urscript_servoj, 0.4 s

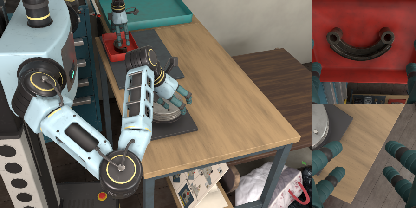R joints 61 44 -57 135 -125 96 -61, 434 -87 201, 50 20 -85, 67 -70 24, 50, tips 19 -33 131, 19 33 131, -19 33 131, -19 -33 131. L joints 67 120 -88 115 -88 69 -81, 252 546 82, 1 2 -100, 24 -97 -1, 112, tips 19 67 131, 19 -67 131, -19 -66 131, -19 66 131. Torso joints 675. Base. Camera 297 -893 887, 7 76 -65, 100 -7 2
servoj([1.0668, 0.7633, -0.9918, 2.3569, -2.1830, 1.6705, -1.0620]) # right
rq_move(142) # right
set_thumb([0.019, -0.033, 0.131]) # right
set_index([0.019, 0.033, 0.131]) # right
set_middle([-0.019, 0.033, 0.131]) # right
set_ring([-0.019, -0.033, 0.131]) # right
servoj([1.1742, 2.0973, -1.5274, 2.0129, -1.5343, 1.1986, -1.4137]) # left
rq_move(0) # left
set_thumb([0.019, 0.067, 0.131]) # left
set_index([0.019, -0.067, 0.131]) # left
set_middle([-0.019, -0.066, 0.131]) # left
set_ring([-0.019, 0.066, 0.131]) # left
set_torso([0.675])
set_base([0.000, 0.000, 0.0000])

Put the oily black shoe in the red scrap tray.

servoj([1.0672, 0.7625, -0.9921, 2.3559, -2.1832, 1.6703, -1.0624]) # right
set_index([0.019, 0.034, 0.131]) # right
set_ring([-0.019, -0.034, 0.131]) # right
servoj([1.2092, 2.0877, -1.3290, 2.2651, -1.6594, 1.2329, -1.2315]) # left
set_thumb([0.018, 0.066, 0.131]) # left
set_index([0.019, -0.066, 0.131]) # left
set_middle([-0.019, -0.065, 0.132]) # left
set_ring([-0.019, 0.067, 0.131]) # left
